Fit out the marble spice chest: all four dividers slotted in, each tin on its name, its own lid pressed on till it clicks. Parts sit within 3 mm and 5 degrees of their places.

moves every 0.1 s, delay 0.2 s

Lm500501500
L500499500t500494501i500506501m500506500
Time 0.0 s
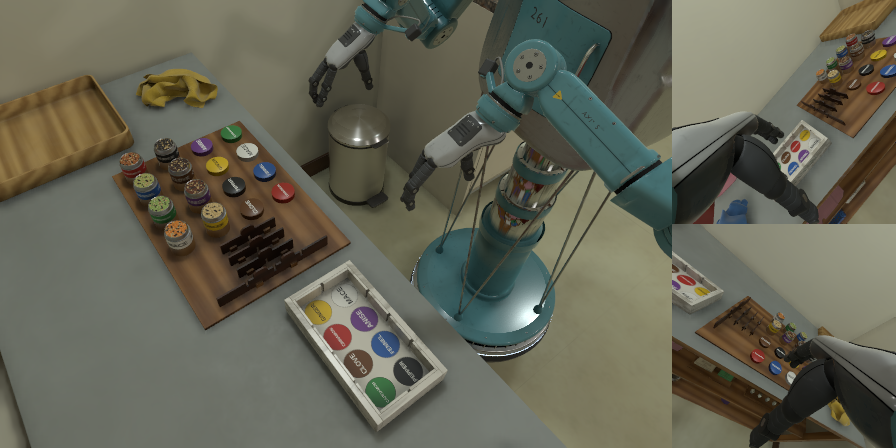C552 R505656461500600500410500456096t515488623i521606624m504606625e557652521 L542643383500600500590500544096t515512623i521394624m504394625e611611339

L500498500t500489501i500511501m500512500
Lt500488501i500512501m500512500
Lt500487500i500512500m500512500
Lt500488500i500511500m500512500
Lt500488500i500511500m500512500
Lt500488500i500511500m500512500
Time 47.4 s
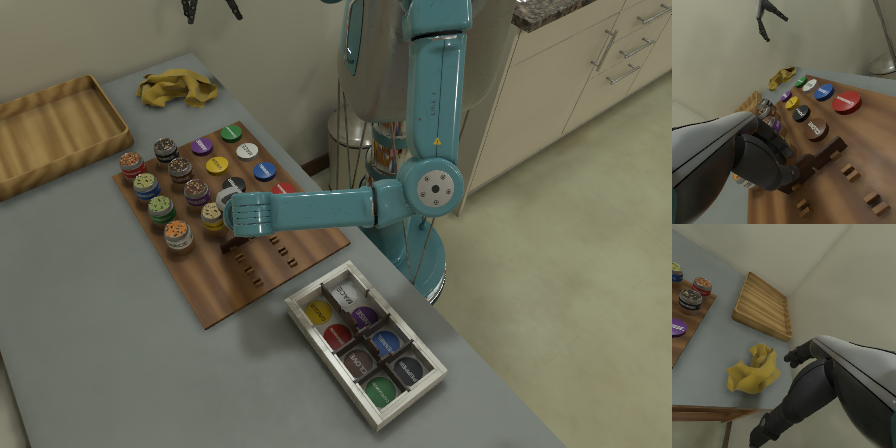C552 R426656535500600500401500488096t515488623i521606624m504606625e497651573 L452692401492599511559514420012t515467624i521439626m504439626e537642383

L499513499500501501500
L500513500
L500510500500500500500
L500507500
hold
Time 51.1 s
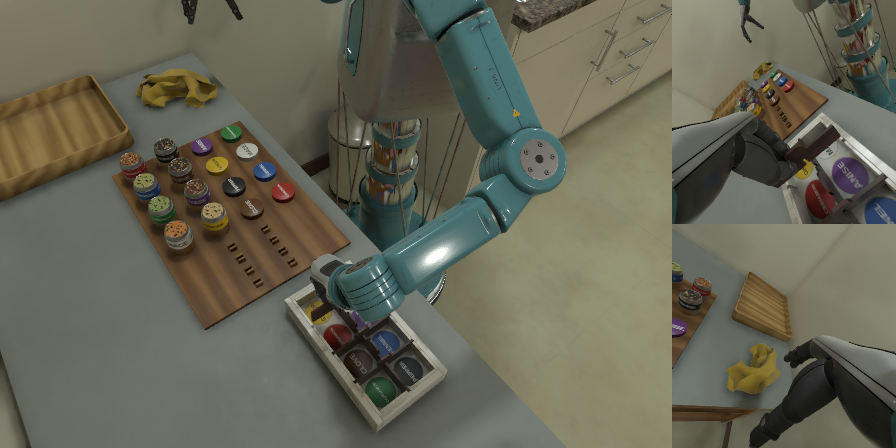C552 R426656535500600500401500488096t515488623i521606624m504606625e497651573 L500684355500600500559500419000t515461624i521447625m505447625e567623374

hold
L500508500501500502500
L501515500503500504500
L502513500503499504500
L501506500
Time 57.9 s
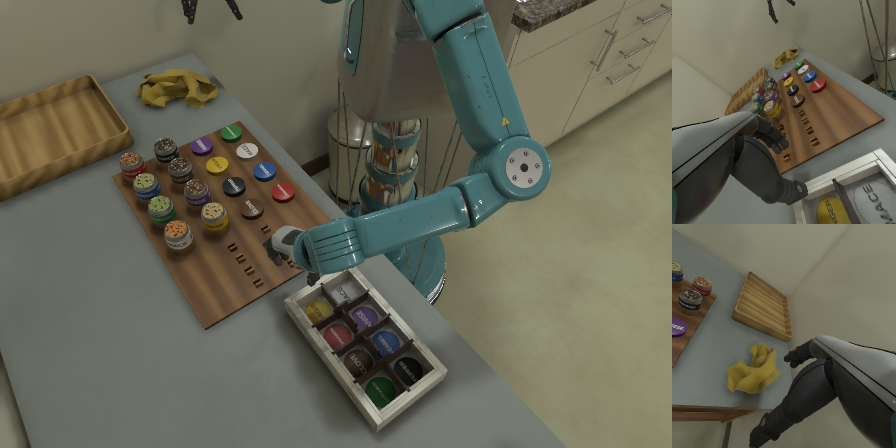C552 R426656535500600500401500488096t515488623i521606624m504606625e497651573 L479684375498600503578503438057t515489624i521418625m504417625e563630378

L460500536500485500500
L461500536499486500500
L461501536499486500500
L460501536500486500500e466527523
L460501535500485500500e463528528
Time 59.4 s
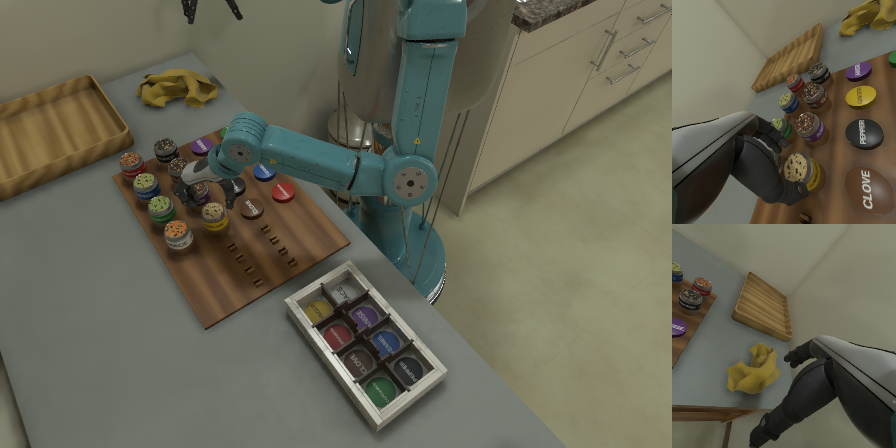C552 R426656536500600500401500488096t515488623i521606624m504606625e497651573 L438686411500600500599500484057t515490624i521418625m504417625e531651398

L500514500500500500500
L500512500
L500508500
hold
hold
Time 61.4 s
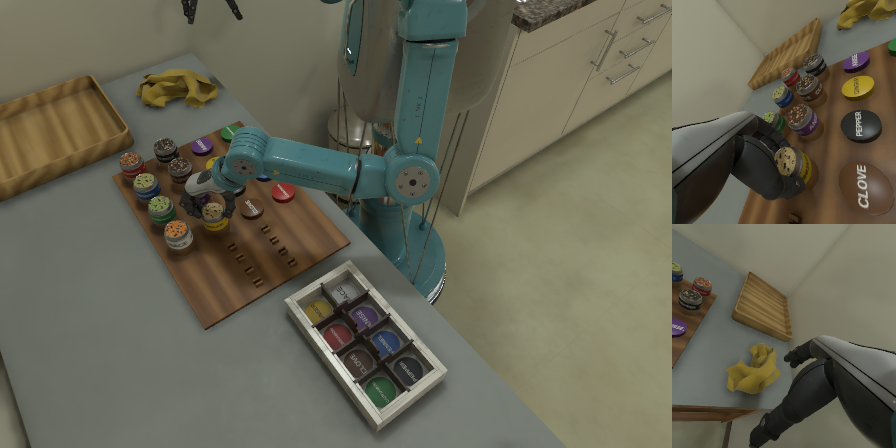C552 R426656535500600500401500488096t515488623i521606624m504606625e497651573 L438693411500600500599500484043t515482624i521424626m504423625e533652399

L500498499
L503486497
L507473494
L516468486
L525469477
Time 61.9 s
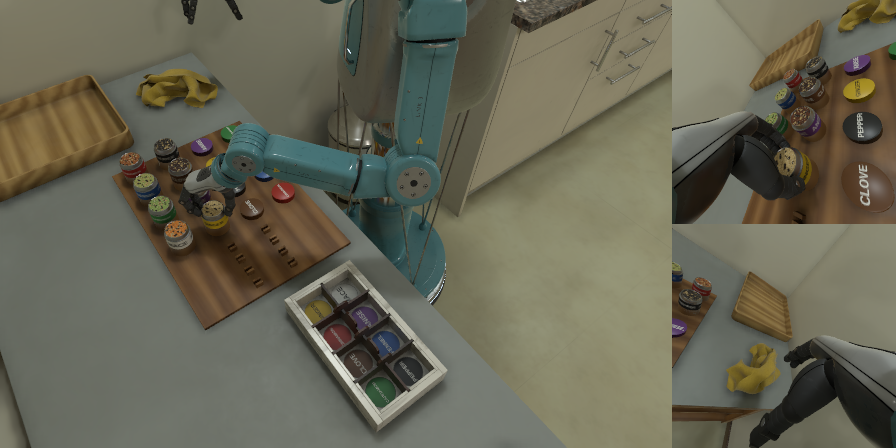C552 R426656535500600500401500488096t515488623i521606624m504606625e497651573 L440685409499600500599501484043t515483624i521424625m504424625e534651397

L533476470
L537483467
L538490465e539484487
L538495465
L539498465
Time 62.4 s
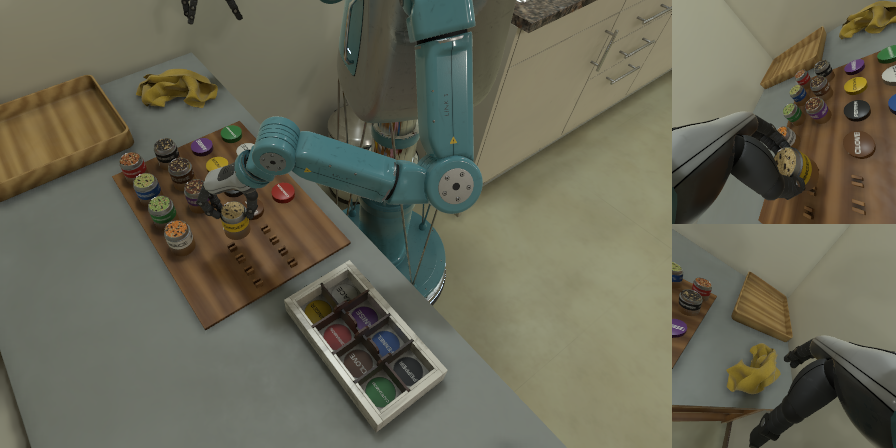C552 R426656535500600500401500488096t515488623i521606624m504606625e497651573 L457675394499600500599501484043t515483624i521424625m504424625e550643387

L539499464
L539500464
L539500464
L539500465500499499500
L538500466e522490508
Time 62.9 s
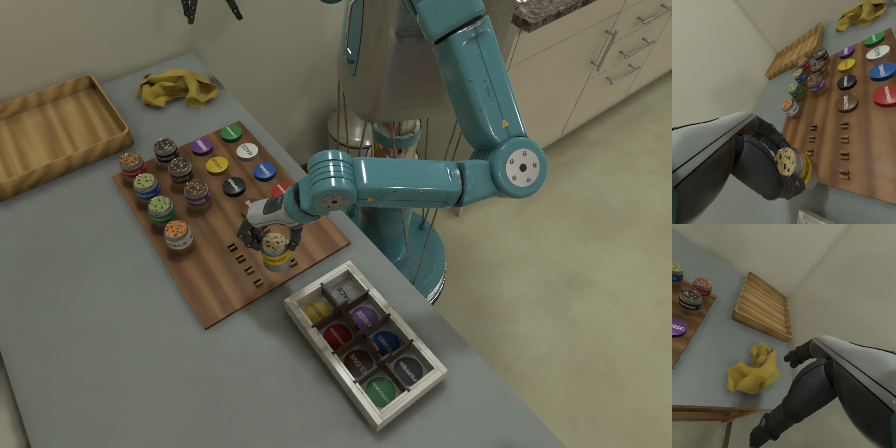C552 R426656535500600500401500488096t515488623i521606624m504606625e497651573 L478675374499600500599501484043t515483624i521425625m504424625e570633386

L532501471e516493507
L524501478
L513500488
hold
L500500500
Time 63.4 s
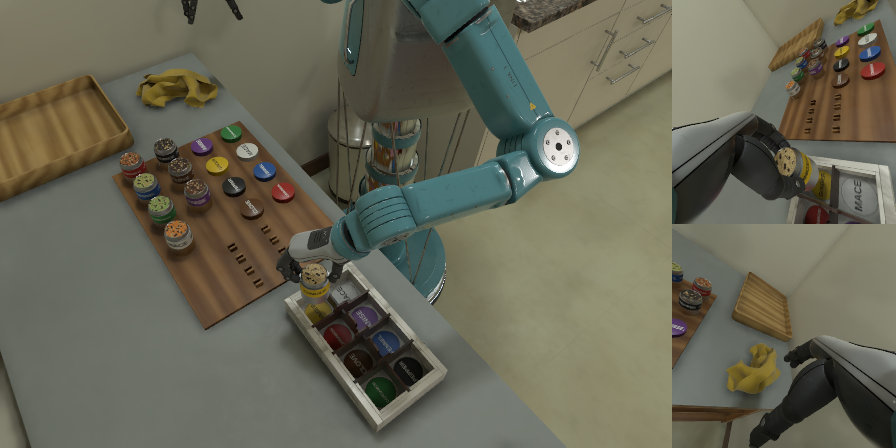C552 R426656535500600500401500488096t515488623i521606624m504606625e497651573 L493675361500600501599500485043t515483624i521425625m504424625e578629388

hold
L500501500
L499508500
L499516500501500500500
L499522500
L500526500
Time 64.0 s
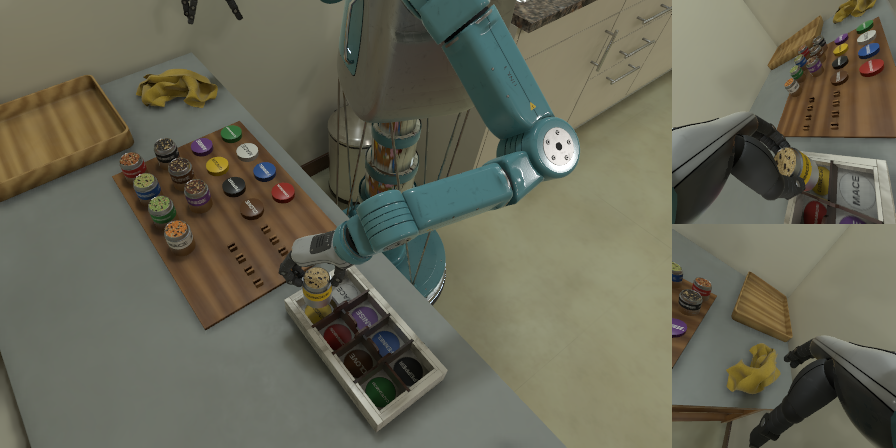C552 R426656535500600500401500488096t515488623i521606624m504606625e497651573 L493679361500600501599500485043t515483624i521425625m504424625e578630389

L500527500
L500524500
L500517500
L500510500
L500504500
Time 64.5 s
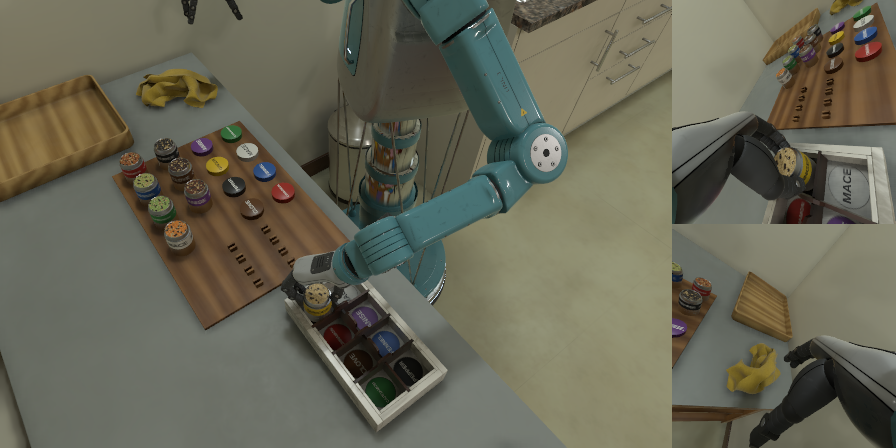C552 R426656535500600500401500488096t515488623i521606624m504606625e497651573 L493691361500600501599500485043t515483624i521425625m504424625e575634391

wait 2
Lt501486497i500509498m500505499
Lt500495500i500503500m500502500
Lt500501500i500499500m500499500
Lt500501500i500498500
Lt500501500i500498500m500498500
L500500500t500502500i500498500m500497500
Lt500503500i500498500m500497500
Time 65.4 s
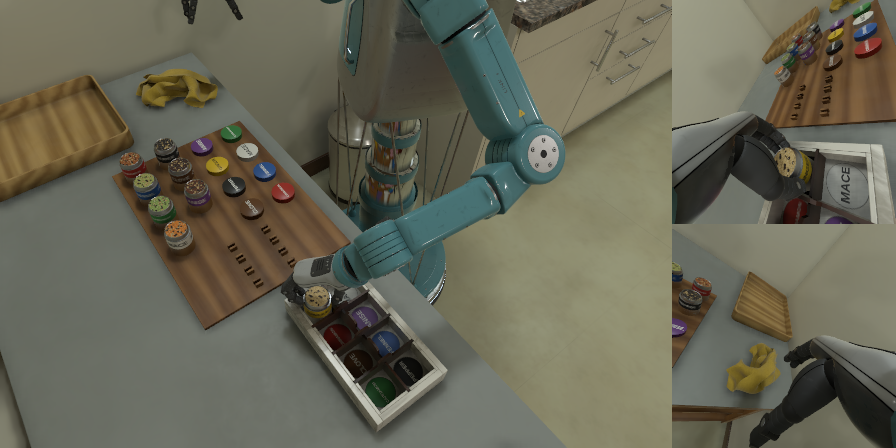C552 R426656535500600500401500488096t515488623i521606624m504606625e497651573 L493692361500600501599500485047t515485624i521423625m504422625e575634391

Lt500502500m500499500
hold
Li500499500
Lt500499500
hold
hold
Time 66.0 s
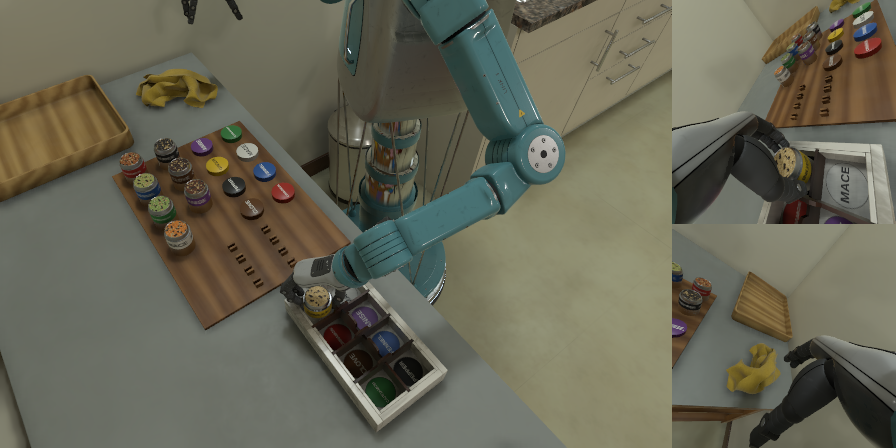C552 R426656535500600500401500488096t515488623i521606624m504606625e497651573 L493692361500600501599500485052t515487624i521420625m504420625e575634391

L500486500t500503500i500497500m500497500
L499472501
L490471506
L479478511
L467485517
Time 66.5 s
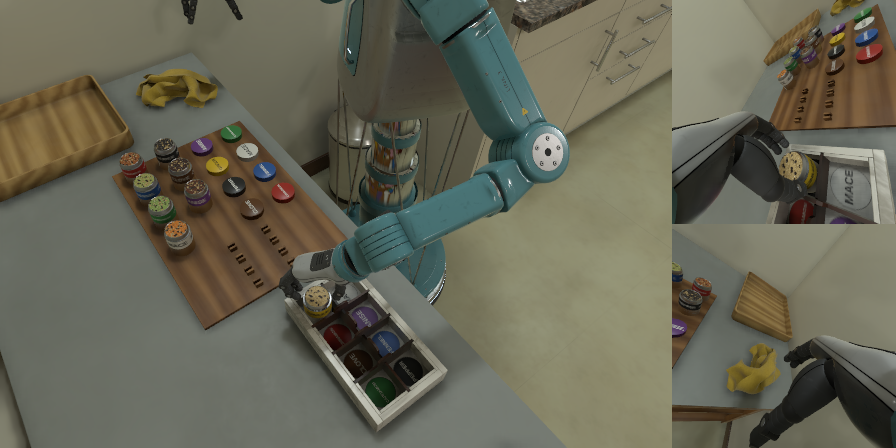C552 R426656535500600500401500488096t515488623i521606624m504606625e497651573 L492684361500600501599500485056t515489625i521418625m504418625e576632389

L457491523
L453495525
L453497525
L453498526e460514494
L453499526499500501500e457515498
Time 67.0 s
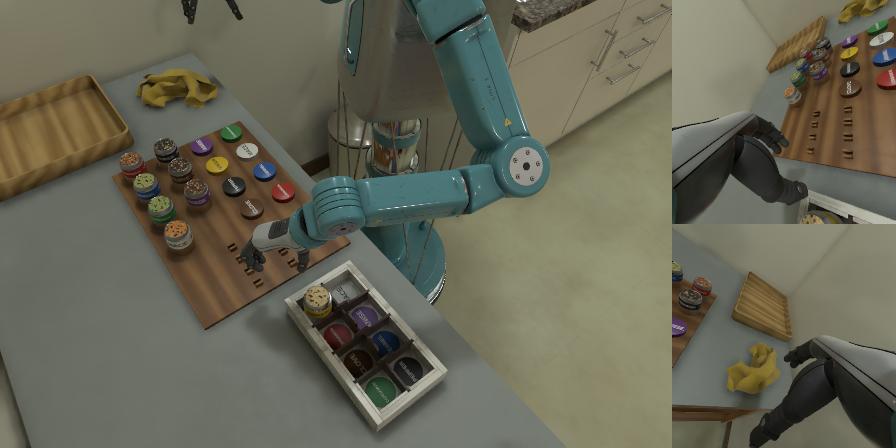C552 R426656535500600500401500488096t515488623i521606624m504606625e497651573 L469678374501600501599500485057t515489624i521417625m504417625e561636382

L452500526e456513501
L452501525e454512505
L453502525e453512509
L454503526e453510513
L454506526e454508517
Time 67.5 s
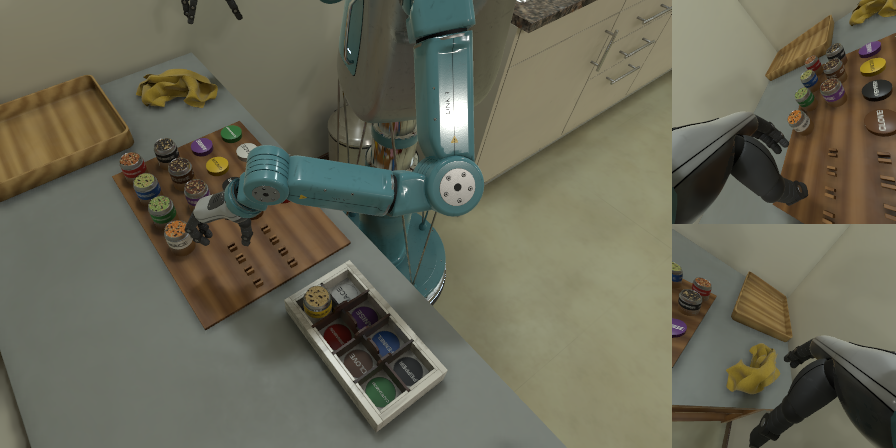C552 R426656535500600500401500488096t515488623i521606624m504606625e497651573 L443679387500600500599500485057t515489624i521417625m504417625e537643384

L456509524e457506519
L466514519
L478516513
L490511506
L497504502
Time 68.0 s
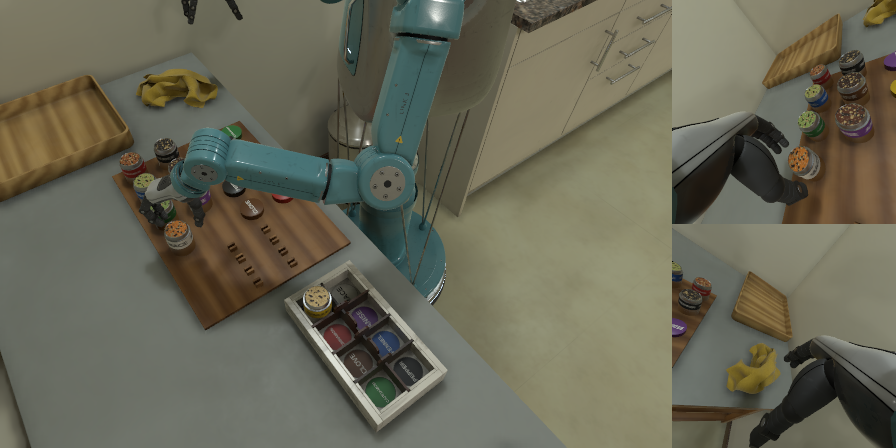C552 R426656536500600500401500488096t515488623i521606624m504606625e497651573 L423684398500600500599500485057t515489624i521417625m504417625e517646392

hold
hold
L500506499499501500500
L500511498
L500514498
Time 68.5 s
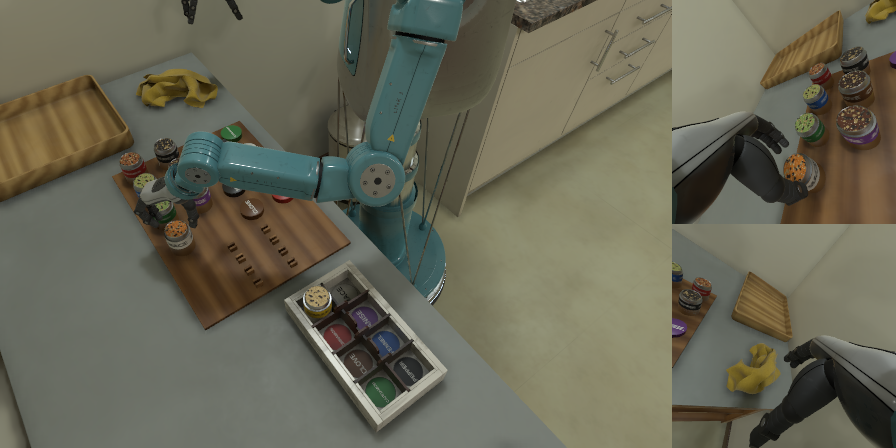C552 R426656535500600500401500488096t515488623i521606624m504606625e497651573 L422686399500600500599500484057t515489624i521417625m504417625e516646393

L500514499
L500511500
L500508501
hold
L500501500
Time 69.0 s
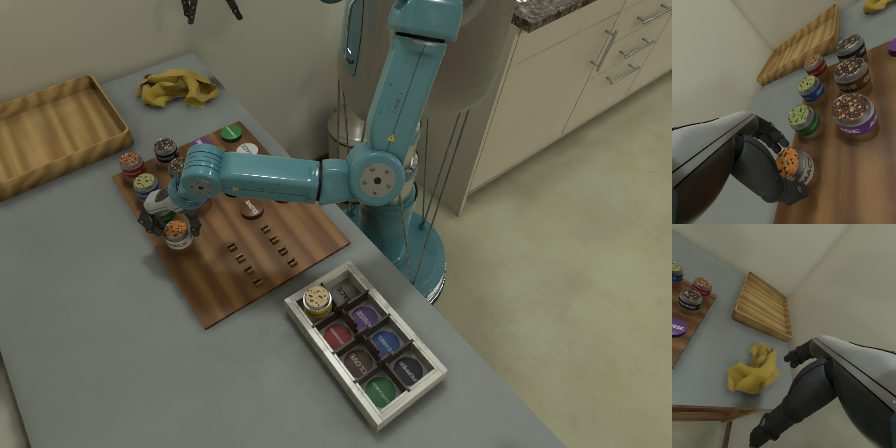C552 R426656535500600500401500488096t515488623i521606624m504606625e497651573 L422693399500600499599500484057t515489624i521417625m504417625e517647394

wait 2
Lt500495500i500505500m500505500
hold
Lt500495500i500505500m500505500
Lt500496500i500505500m500505500
Lt500496500i500505500m500505500
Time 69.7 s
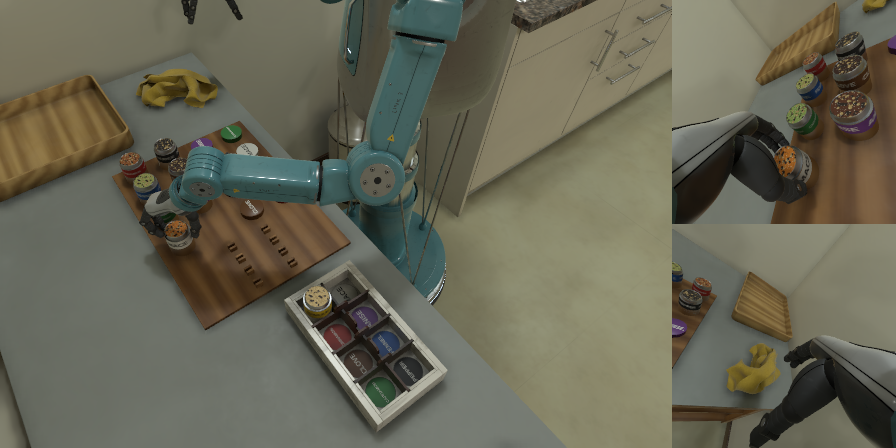C552 R426656535500600500401500488096t515488623i521606624m504606625e497651573 L422693399500600499599500484048t515485625i521422625m504422625e517647394

Lt500498500i500501500m500501500
Lt501490498i500505499m500502499
Lt501483497i499509498m500504498
Lt501481496i499511498m500505498
Lt501481497i499513498m501507499
Li500513498
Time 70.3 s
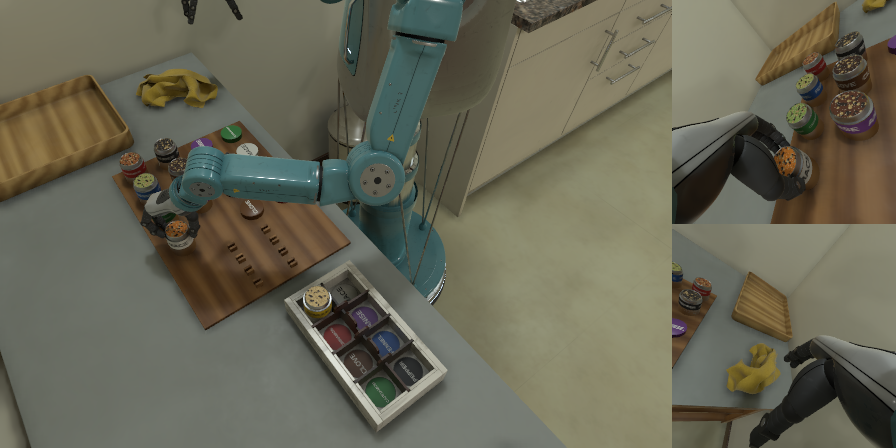C552 R426656535500600500401500488096t515488623i521606624m504606625e497651573 L422693399500600499599500484044t515483624i521424625m504424625e517647394

hold
hold
L504486499
L510472497
L523467491
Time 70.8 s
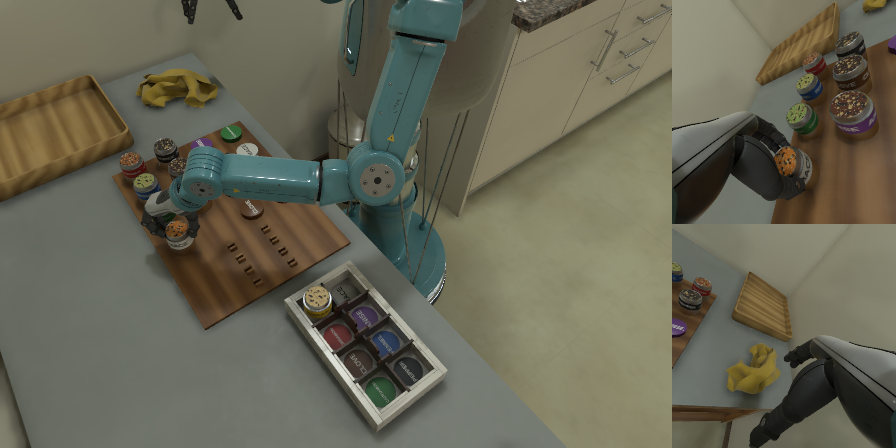C552 R426656535500600500401500488096t515488623i521606624m504606625e497651573 L422691399500600499599500484044t515483624i522425625m504424625e517647394

L536470487
L544477484501500499500
L548484483e544492484
L550490483
L550493482
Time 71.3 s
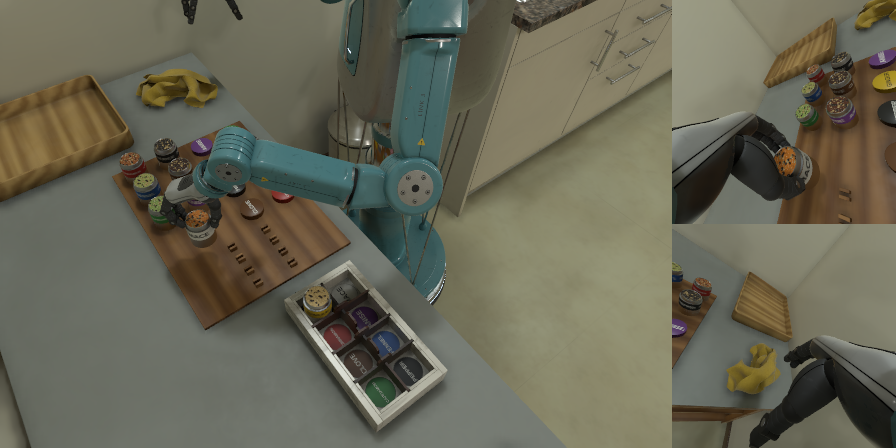C552 R426656535500600500401500488096t515488623i521606624m504606625e497651573 L441677392500600500599500484044t515483624i522425625m504424625e535643384

L551496482
L551499482
L551500482e550487509
L551500481
L552500481
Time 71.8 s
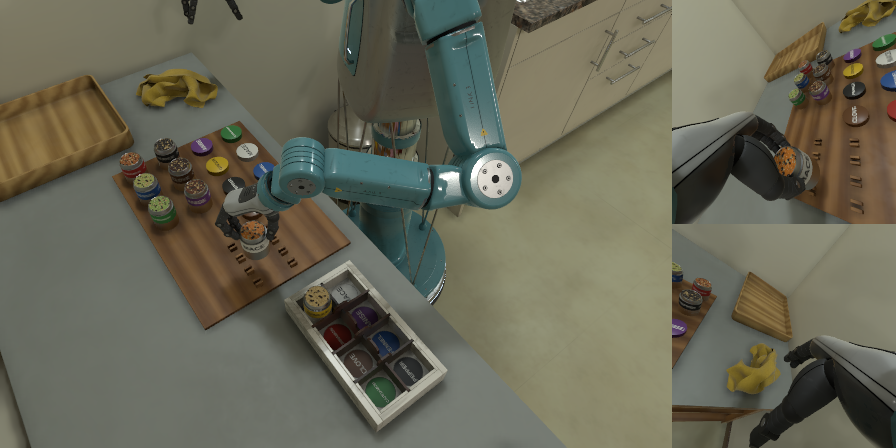C552 R426656535500600500401500488096t515488623i521606624m504606625e497651573 L469675382500600500599500484044t515483624i522425625m504424625e563636383

L552501482
L551500482
L549500482500499500500
L541500485
L531501489
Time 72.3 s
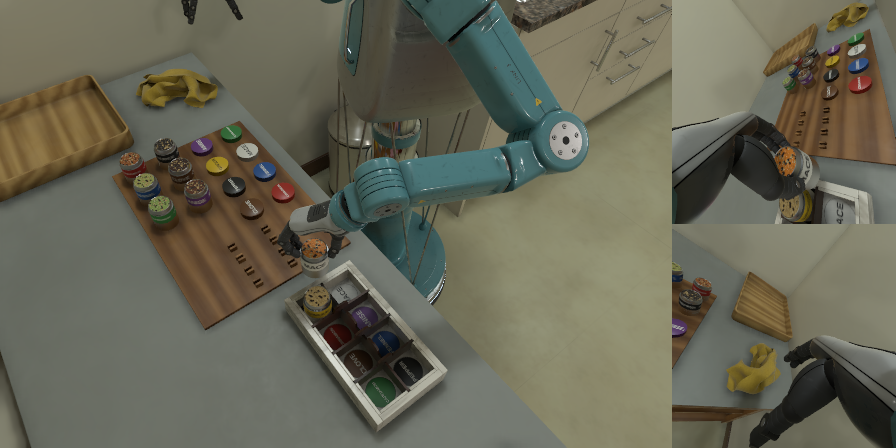C552 R426656535500600500401500488096t515488623i521606624m504606625e497651573 L497674372499600500599501484044t515483624i522425625m504424625e586627394

L517501494500500499500t503481497m500507498
L506500498
hold
hold
L499508501499500499500
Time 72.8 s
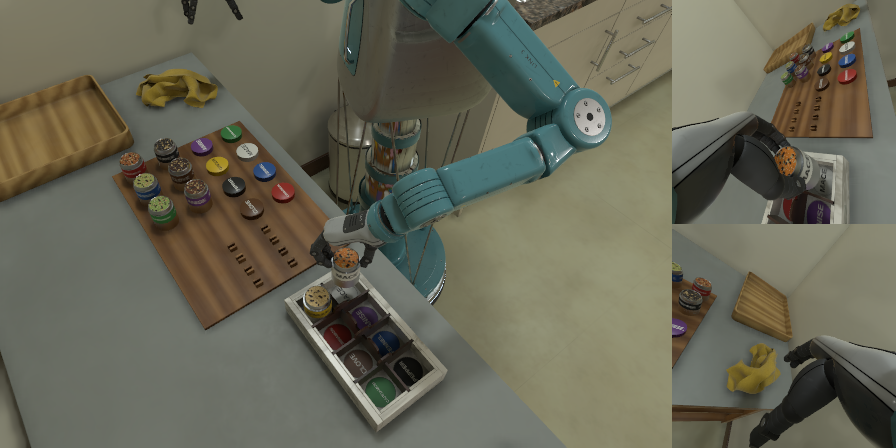C552 R426656535500600500401500488096t515488623i521606624m504606625e497651573 L505674369500600500599500485044t516483625i522425625m504424625e590624397

L499517501
L499523501
L499527501499500500500
L500527500
L500524500
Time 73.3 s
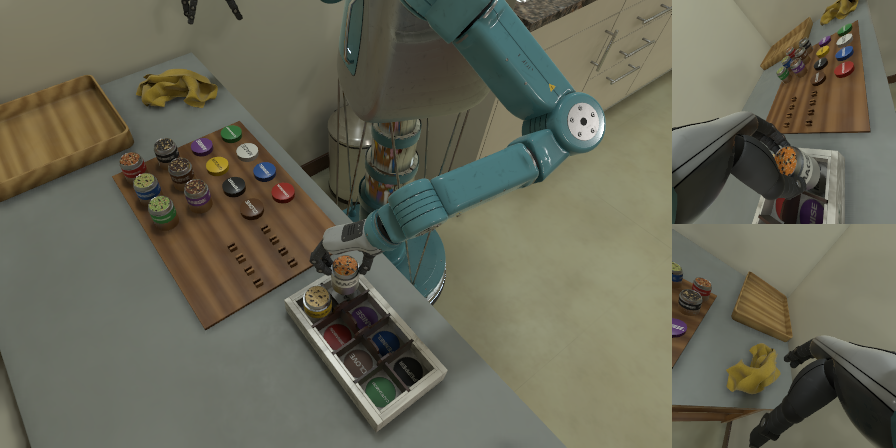C552 R426656535500600500401500488096t515488623i521606624m504606625e497651573 L505686370501600499599499485044t516483625i522425625m504424625e589627399

L500517500t500481496
L500510500
L500504500
hold
hold
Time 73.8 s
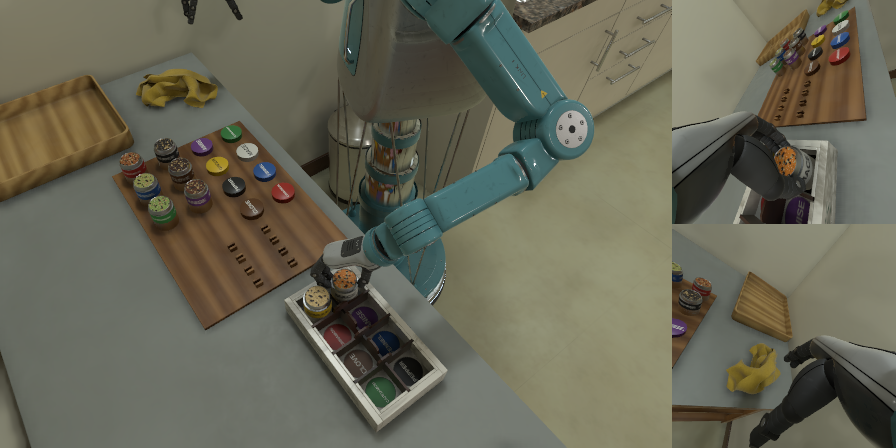C552 R426656536500600500401500488096t515488623i521606624m504606625e497651573 L505692369501600498599499485044t515483624i522425625m504424625e587630400

Lt501490499i500506499m500503499
Lt501500500i500500501m500501500
L501500500t500501500i500499500m500499500
Lt500501500i500498500m500498500
L500500500t500502500m500498500
Lt500502500i500498500m500497500
Lt500502500i500498500
Lt500501500
hold
Lt500499500i499499500
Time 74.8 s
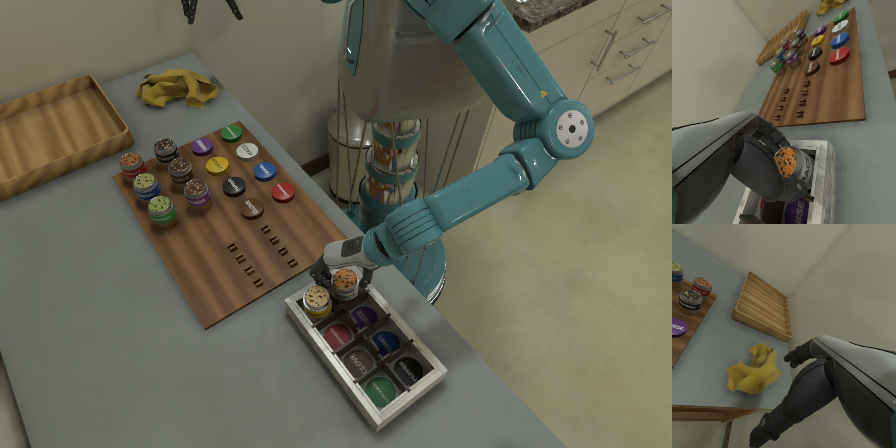C552 R426656535500600500401500488096t515488623i521606624m504606625e497651573 L505692369501600498599499485052t515487625i521420626m504420625e587629400

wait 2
L500486500t500503500i500497500m500497500e502498500
L499472501t500503500
L492467507
L482468513
L471474520
L463481526501500500500
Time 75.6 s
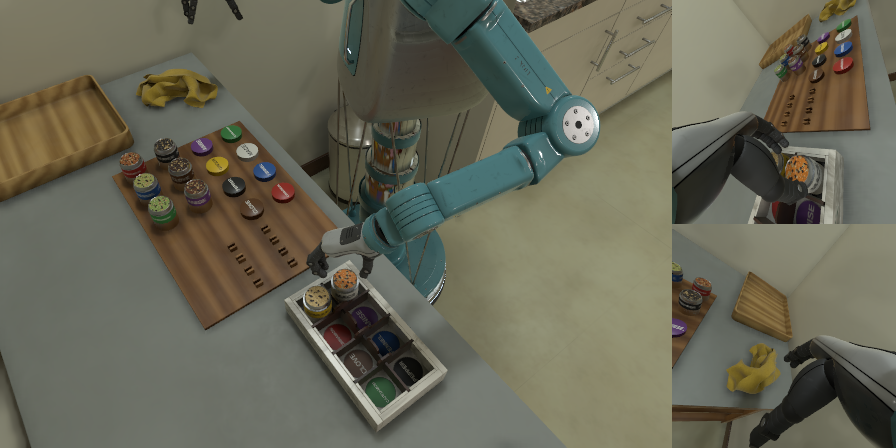C552 R426656535500600500401500488096t515488623i521606624m504606625e497651573 L503681372501600498599499485057t515489625i521417626m504417625e588627398

L459487529
L458491531
L457494531
L457496531e459521490
L457498531e455522494
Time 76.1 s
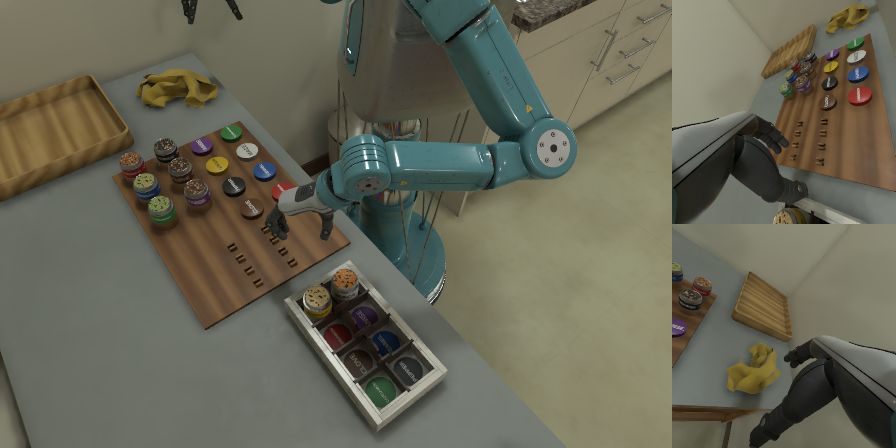C552 R426656535500600500401500488096t515488623i521606624m504606625e497651573 L482672386501600499599499485057t515489625i521417626m504417625e573635389

L457498531e453520498
L457499531501500501500e452519502
L458501531e452518507
L458503531e452516512
L457504532e453514517
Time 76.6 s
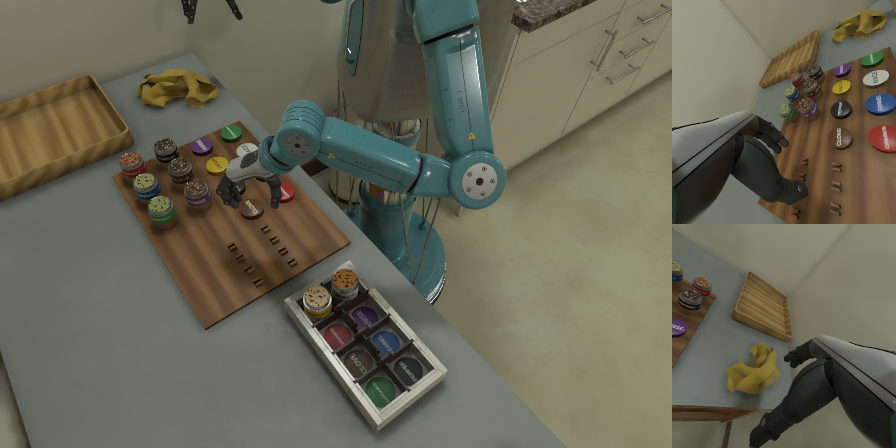C552 R426656535500600500401500488096t515488623i521606624m504606625e497651573 L458672403501600499599499485057t515489625i521417626m504417625e547646389

L458506532e455512521
L459509531e459509523
L461515529e465507524
L464521526501501501500
L475524518
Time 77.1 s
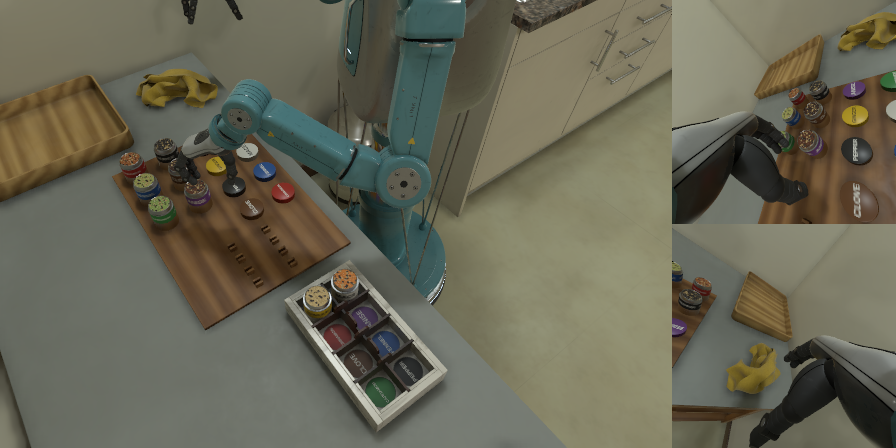C552 R426656535500600500401500488096t515488623i521606624m504606625e497651573 L434676422501600499599499485057t515489625i521417626m504417625e522651400

L487524510
L495516504
hold
hold
hold
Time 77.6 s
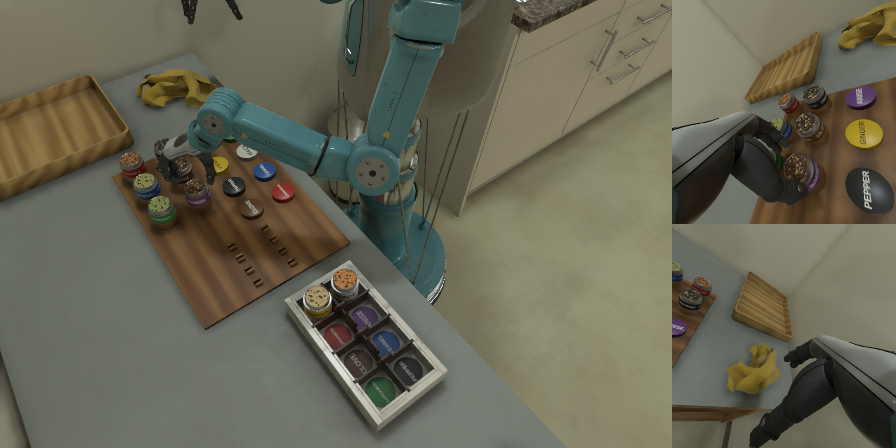C552 R426656535500600500401500488096t515488623i521606624m504606625e497651573 L426685428500600500599500484057t515489625i521417626m504417625e518652406

hold
hold
L500505499
L500511499
L500514500
L500514500
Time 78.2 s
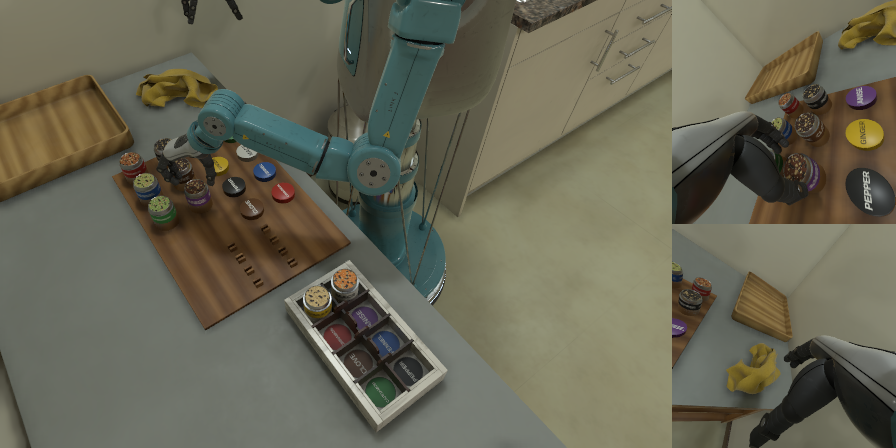C552 R426656535500600500401500488096t515488623i521606624m504606625e497651573 L426687427500600500599500484057t515489625i521417626m504417625e518653406

L500511500
L500507500
L500504500
hold
L500500500500499500500
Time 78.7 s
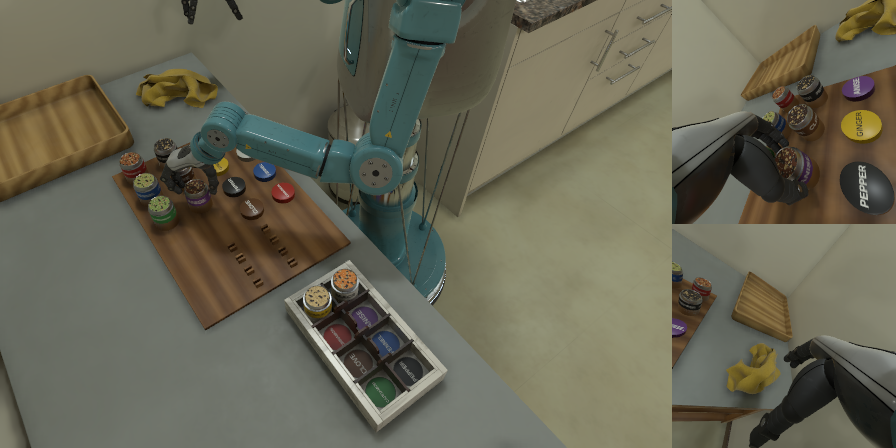C552 R426656535500600500401500488096t515488623i521606624m504606625e497651573 L426693427500600500599500484057t515489625i521417626m504417625e519653406

hold
hold
Lt500497500i500502500m500503500
Lt500495500i500505500m500505500
Lt500495500m500505500
Lt500496500i500505500m500505500
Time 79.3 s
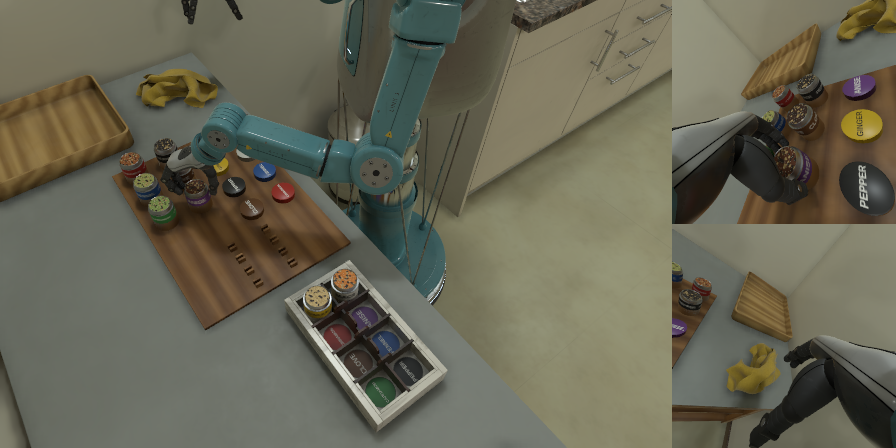C552 R426656535500600500401500488096t515488623i521606624m504606625e497651573 L426693427500600500599500485053t515487625i521419626m504419625e519653407

Lt500496500i500505500m500505500
Lt500501500i500506500m500501500
Lt500496499i500502499
Lt501488498i500505499m500502499
Lt501480497i500509498m500505499
Li500511498m500506498
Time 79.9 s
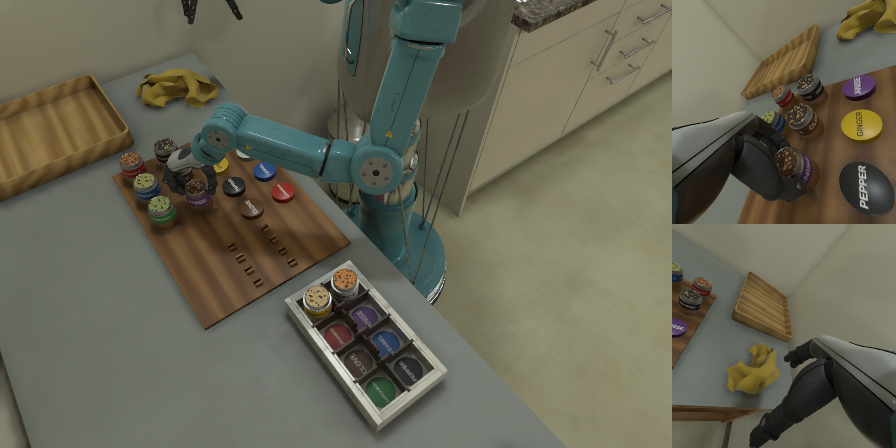C552 R426656535500600500401500488096t515488623i521606624m504606625e497651573 L426693427500600500599500485045t515484624i521424625m504423625e519653407

Lt501482497i499513498m500508499
hold
Lt501482497
hold
hold
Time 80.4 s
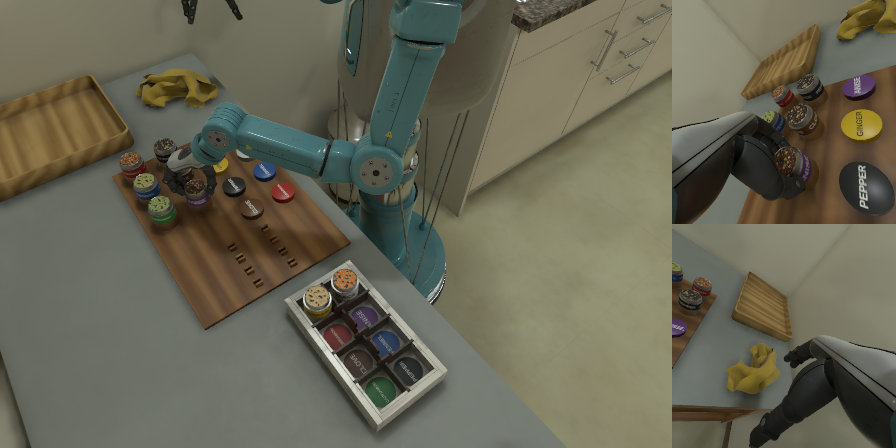C552 R426656535500600500401500488096t515488623i521606624m504606625e497651573 L426693427500600500599500485043t515483624i521424625m504424626e519653407

L504486497
L510473492
L521469484
L531472476
L537478470
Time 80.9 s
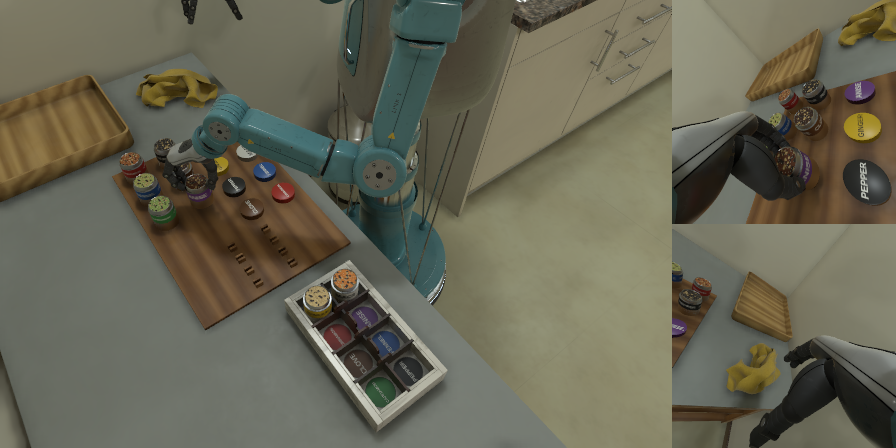C552 R426656536500600500401500488096t515488623i521606624m504606625e497651573 L432682422500600500599500485043t515483624i521425625m504424626e523652402

L540484468
L541489467
L542493467
L543495467e548482484
L542496467e548480489
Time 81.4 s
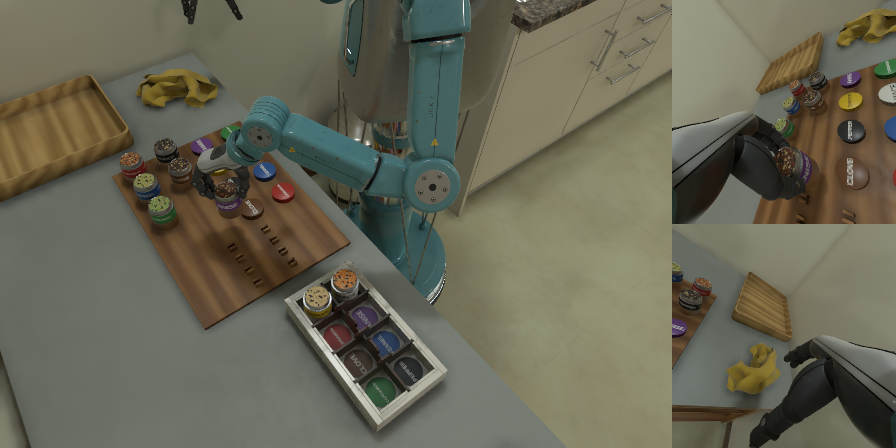C552 R426656535500600500401500488096t515488623i521606624m504606625e497651573 L455675405500600500599500485043t515483624i521425625m504424626e544646389

L542498466e547478493
L542500466
L542500466
L542500467499500500500
L542500467
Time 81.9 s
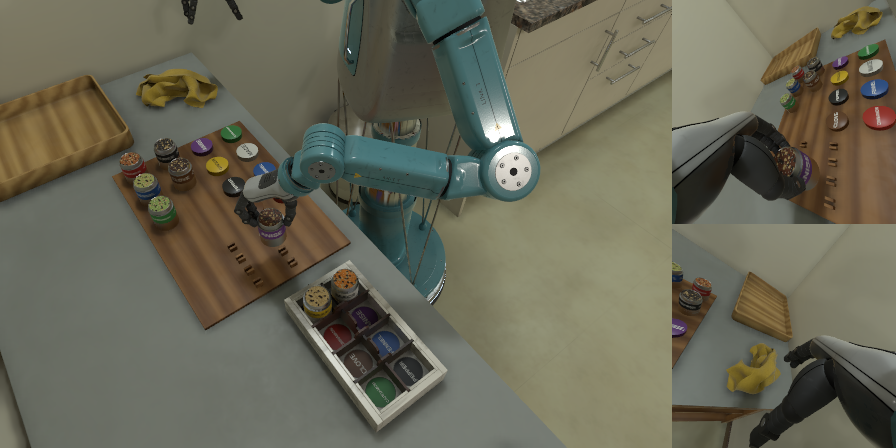C552 R426656535500600500401500488096t515488623i521606624m504606625e497651573 L478674386500600500599501485043t515483624i521425625m504424626e570634386

L542500467
L543501467
L543501466e520492517
L542500466e514501520
L541500468e508505518
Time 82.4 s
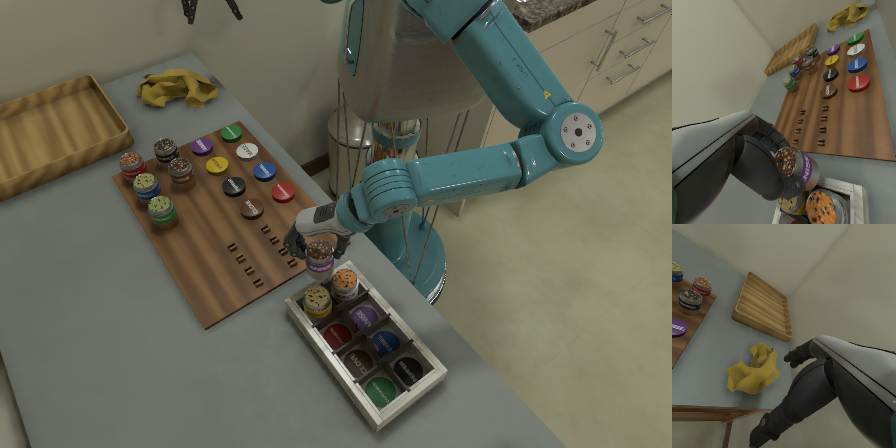C552 R426656535500600500401500488096t515488623i521606624m504606625e497651573 L501674368499600500599501485043t515483624i521425625m504424626e587624392

L535500473e504506513
L526500480e502503507
L513501489
L504501497
L500500500
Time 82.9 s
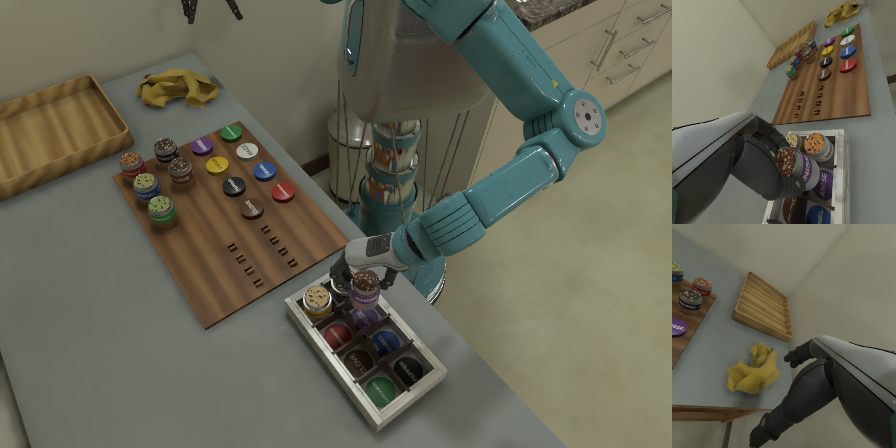C552 R426656535500600500401500488096t515488623i521606624m504606625e497651573 L514674357499600500599501485043t515483624i521425625m504424626e590625398

hold
L500501500
L500508500499500499500
L499516501499500500500
L499523501
L500527500
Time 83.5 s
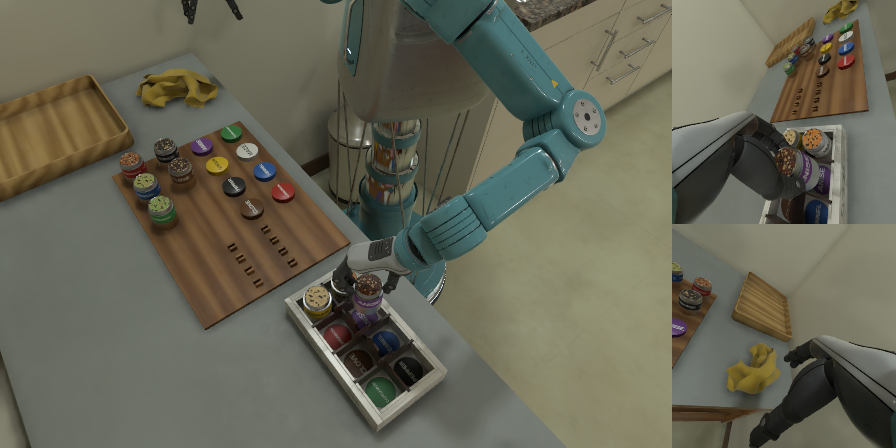C552 R426656535500600500401500488096t515488623i521606624m504606625e497651573 L514678357500600499599500485043t515483624i521425625m504424626e589626399

L500527500
L500523500
L500517500
L500510500
L500504500
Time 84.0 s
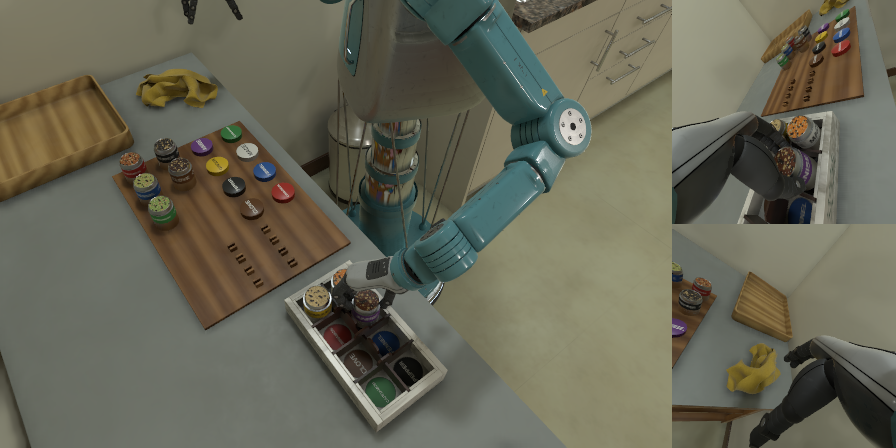C552 R426656535500600500401500488096t515488623i521606624m504606625e497651573 L514692357500600499599500485043t515483624i521425625m504424626e586631401

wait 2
Lt500490499i500506499m500504499
Lt499500500i500500501m500500501
Lt500501500i500499500m500499500
Lt500501500i500498500m500498500
Lt500501500i500498500m500497500
Lt500502500i500497500m500496500
